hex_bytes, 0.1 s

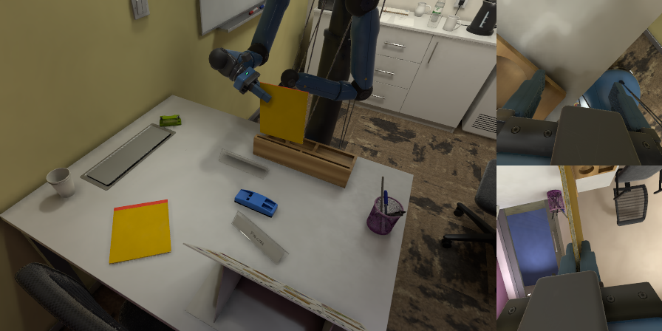R 91 557 956, 80 41 -43, 47 0 88, 9. L 114 786 1132, -34 94 -3, -9 0 100, 94. Base. Camera 1144, 2 68 73, 100 -3 0

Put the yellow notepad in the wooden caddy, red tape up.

8067EE806800800800FF5800800800800800800000800800800
